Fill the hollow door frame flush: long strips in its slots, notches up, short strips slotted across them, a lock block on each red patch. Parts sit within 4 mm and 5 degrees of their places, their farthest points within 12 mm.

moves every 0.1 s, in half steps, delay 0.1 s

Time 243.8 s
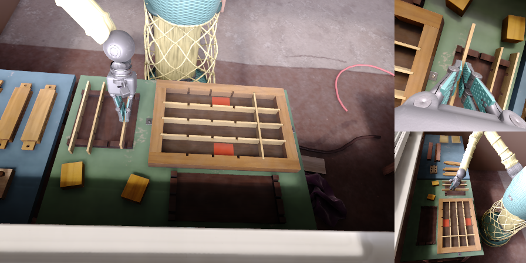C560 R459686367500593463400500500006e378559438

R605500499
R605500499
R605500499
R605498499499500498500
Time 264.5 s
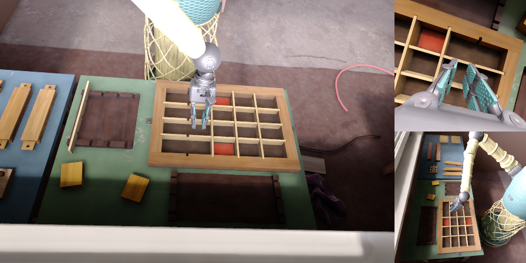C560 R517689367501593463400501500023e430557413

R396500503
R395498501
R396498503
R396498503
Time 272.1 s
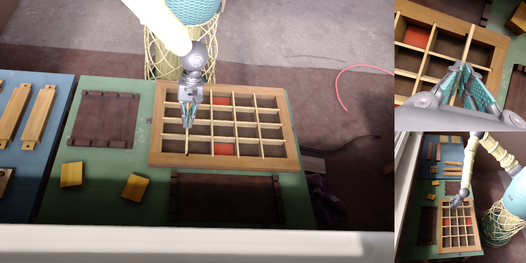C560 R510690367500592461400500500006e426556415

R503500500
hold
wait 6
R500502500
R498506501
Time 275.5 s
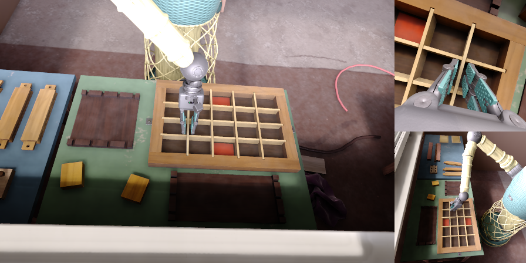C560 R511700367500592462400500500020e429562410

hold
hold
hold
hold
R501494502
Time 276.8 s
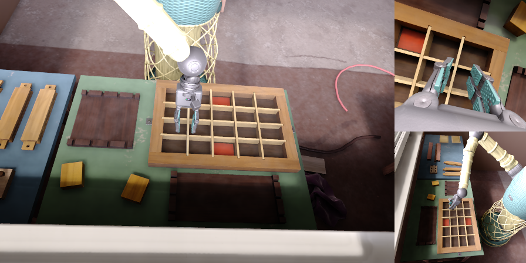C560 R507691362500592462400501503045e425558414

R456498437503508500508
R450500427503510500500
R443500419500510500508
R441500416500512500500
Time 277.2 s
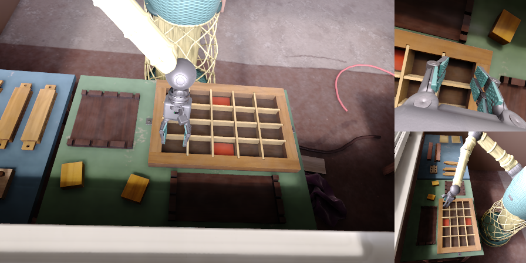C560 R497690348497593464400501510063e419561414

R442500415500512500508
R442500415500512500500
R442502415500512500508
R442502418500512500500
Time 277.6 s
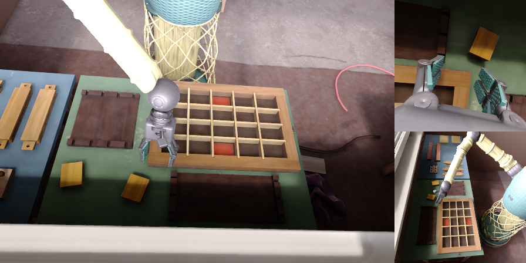C560 R485690329494593465402501518080e413567412

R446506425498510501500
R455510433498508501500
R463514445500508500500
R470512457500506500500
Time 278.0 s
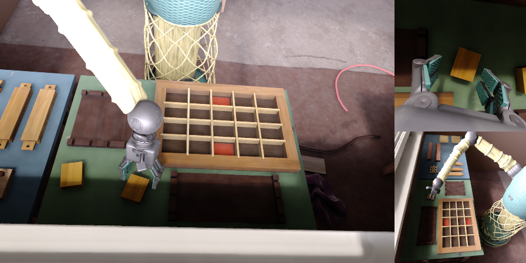C560 R473692314492594466403500525086e411574409

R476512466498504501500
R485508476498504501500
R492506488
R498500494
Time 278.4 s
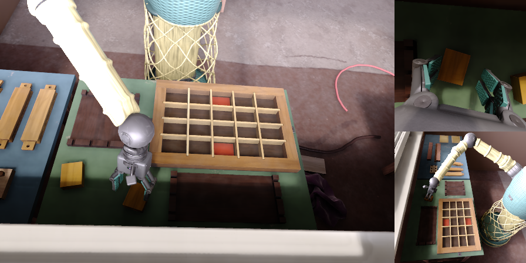C560 R469694307490594467404500529086e411579407

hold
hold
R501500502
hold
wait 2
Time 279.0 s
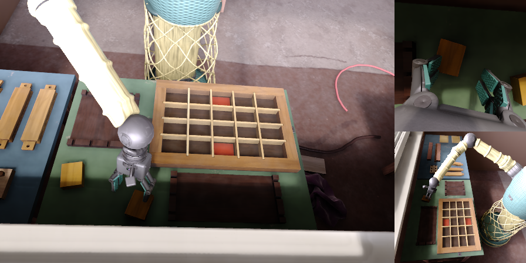C560 R468695306490594466404500529086e411579407

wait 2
R503498495
R507498486
R510500472497500500500
R514500461
R516500457
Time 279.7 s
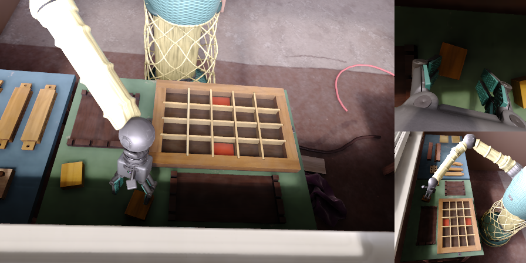C560 R470694303490593466404500529086e413581406

R517500459
R512500468
R507498481497500500500
R503496492
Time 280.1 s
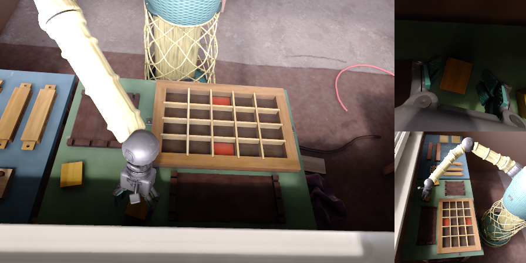C560 R472695295490593466404500529086e419586402

hold
hold
hold
hold
hold
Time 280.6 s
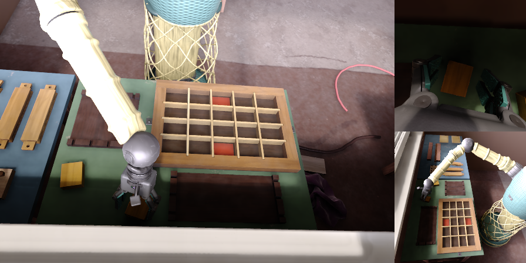C560 R473694294490593464404501529086e419586402

R503512500
R503524500500500500486
R500522500
R500508500
hold
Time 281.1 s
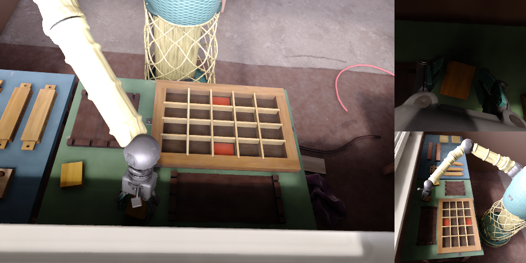C560 R473698293490593465404501529071e420588401

R501498502500500500484
hold
hold
hold
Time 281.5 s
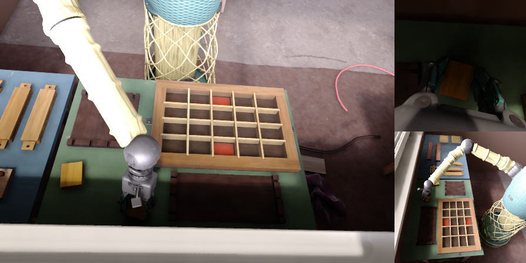C560 R473698294490593465404501529063e420588401

R500500500500500500492
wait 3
R500494500
R500488500
R501476502
R504466505500498500500
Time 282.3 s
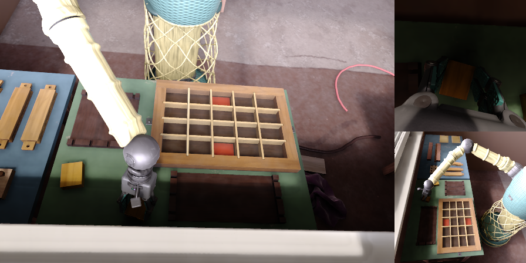C560 R473697293490593465404501529063e420587401

R508456506500494500500
R514454509500490500500
R522458513500486500500
R527468519501482502500
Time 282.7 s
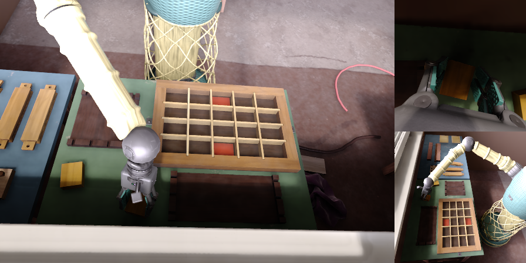C560 R474689295492593464403501525063e418583403

R535480525501478502500
R541488528500472500500
R546494534500466500500
R551498538500464500500
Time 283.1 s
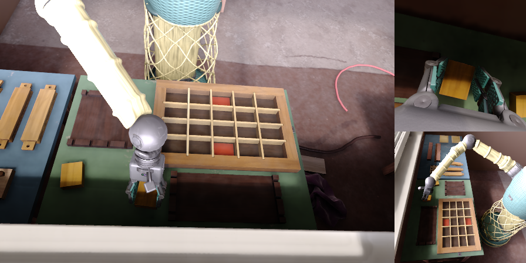C560 R481684300497593463400500508063e416580405

R557500541502462499500
R558500542502460499500
R557498541502460499500
R557498541500460500500
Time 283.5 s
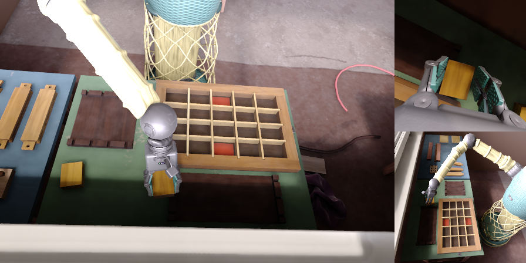C560 R493684308507593464402500480063e413580406

R555500542500460500500
R554500541502462499500
R557498541502462499500
R557498541500460500500
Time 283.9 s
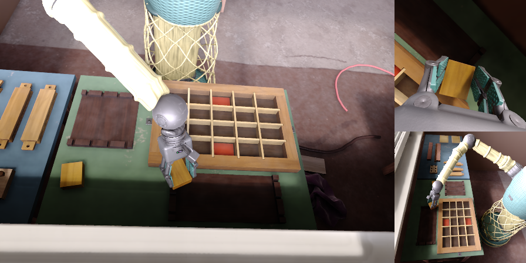C560 R503684316516593467410499455063e412581406

R558500542500460500500
R557498541502460499500
R555500542502460499500
R554500541500460500500
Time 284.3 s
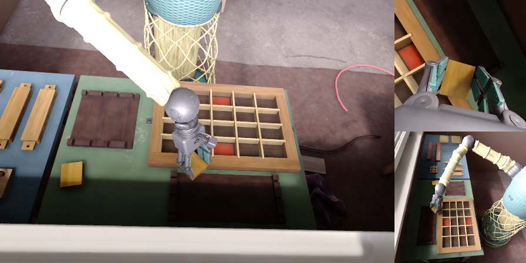C560 R517684326525593474430499429063e413584404

R555498542500460500500
R557498541502462499500
R557498541502462499500
R554500541500462500500
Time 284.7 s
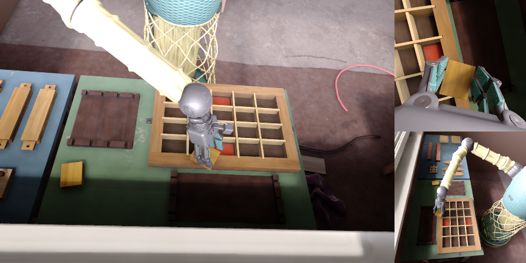C560 R527684334531593481451499413063e415588402

R553504539499462498500
R548506537500464500500
R542510533500470500500
R536510527502474499500
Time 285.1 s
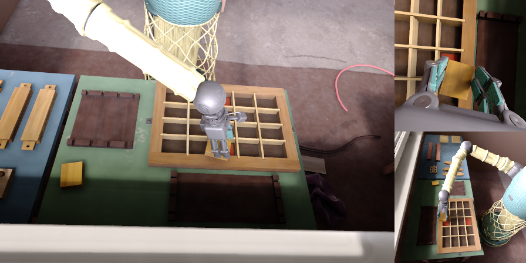C560 R540685343535593491480498402063e419593400

R530512522502480499500
R523512517500484500500
R516508512500490500500
R509506508500494500500
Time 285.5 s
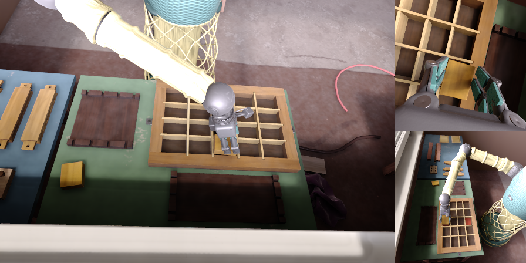C560 R546688348536593497496499400063e423597398

R504502505
hold
hold
hold
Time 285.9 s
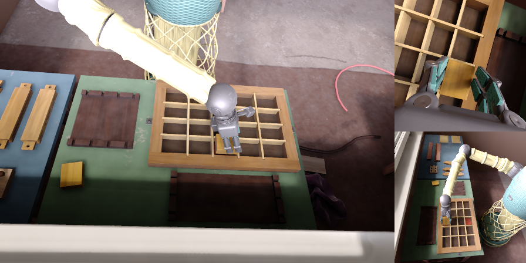C560 R548688349536593498499499400063e424598397

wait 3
R500500500
R498504501
R498506501
R498508501
R500508500
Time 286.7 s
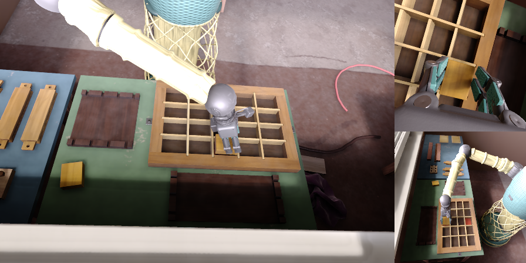C560 R547689349536593498499499400063e424598397

R501510502
R501510502
R501510502
R500510500
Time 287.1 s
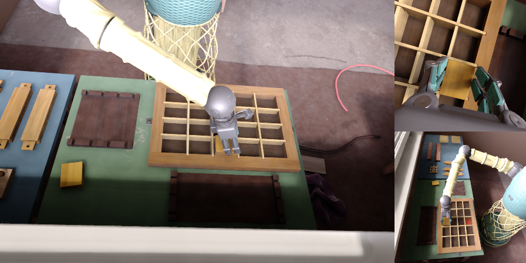C560 R547692349536593498499499400063e424599397

R500510500
R500510500
R501510502
R501510502
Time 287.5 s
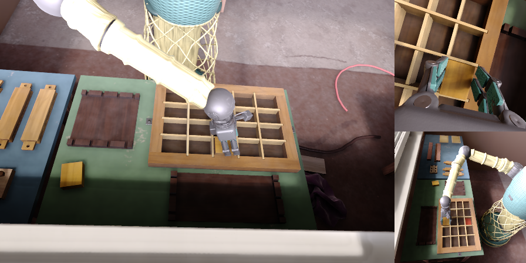C560 R547694349536593498499499400063e424600397

R501510502
R500506500
R500502500
hold
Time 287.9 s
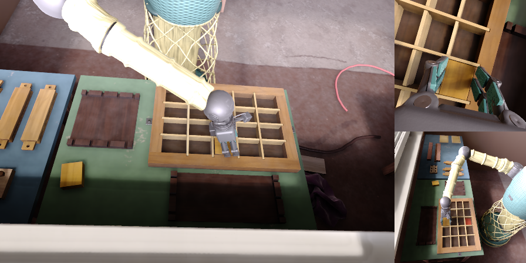C560 R547696349536593498499499400063e425602396

hold
R501498502500500500510
R501498502500500500509
hold
hold
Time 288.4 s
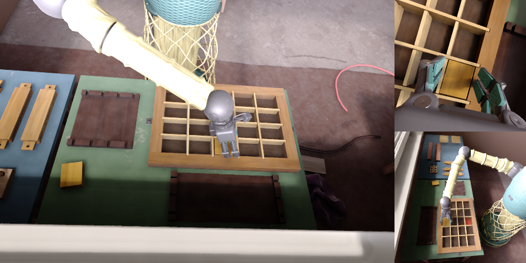C560 R547696349536593498499499400072e425601396

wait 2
R498494501
R496488498
R487480498500504500500
R478474496500508500503
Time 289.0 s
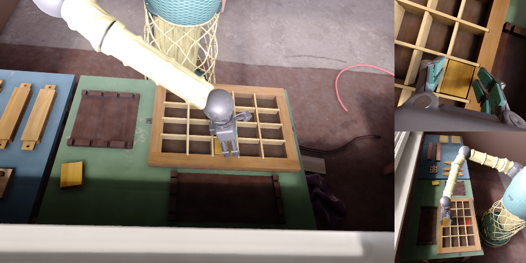C560 R547695349536593498499499400072e424601397

R464470492500512500500
R451470487500514500500e460470518
R437478483500518500500
R426486482501522502500
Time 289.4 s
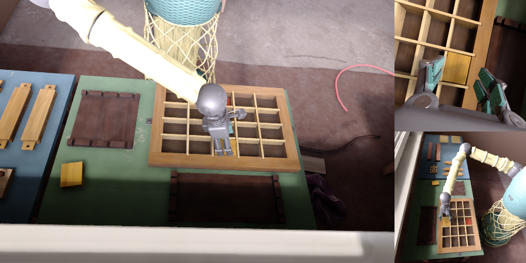C560 R540689347536593495491498400075e418596399

R415494478501528502500
R405498476500530503503
R398500474498530501500
R398500474500532500504
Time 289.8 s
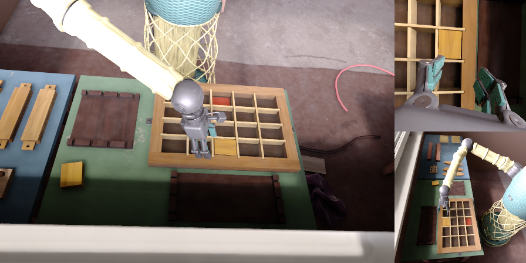C560 R522687342534593489472499404075e405592405

R397500473501532502500
R397498473501532502500
R398498474501532502500
R398500477500532503500
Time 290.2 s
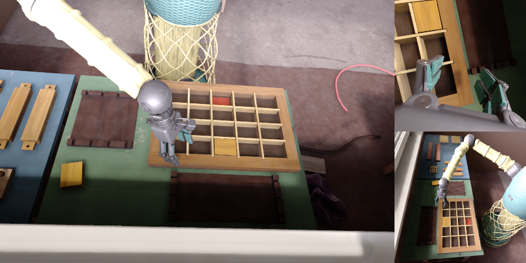C560 R499687336531593481450499414079e391590412

R398498474500532503500
R398500474501532502503
R398500474500532500500
R398500474498532501504
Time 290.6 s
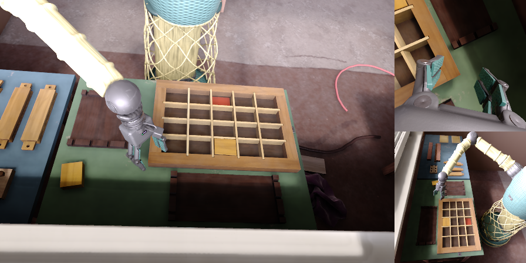C560 R477687331525594475431500428079e380589420

R398498474500532503500
R398498474501532502500
R398502474501532502500
R398502474500532503500
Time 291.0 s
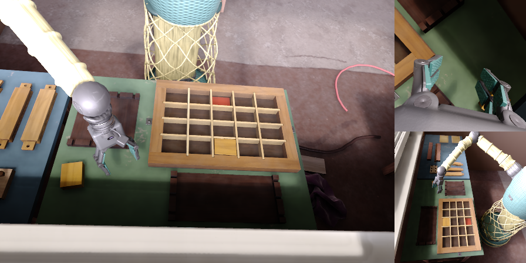C560 R454687325519594470415500447083e371590426

R402508476500530503500
R412514478500528500500
R423522482500524500500
R435524483500520503500
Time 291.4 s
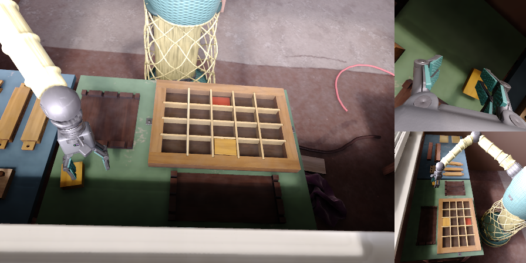C560 R433689320512594467406500467083e365592431

R447522488500518503500
R461518492500514500500
R473512494500508500500
R483506496498506501500
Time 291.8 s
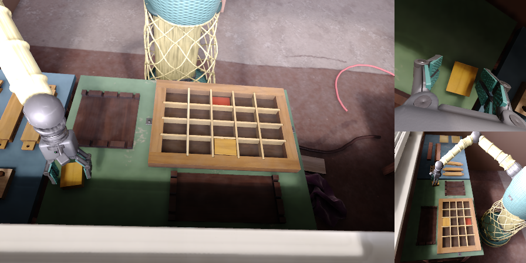C560 R421694317507594467402500480083e363594432

hold
hold
hold
hold
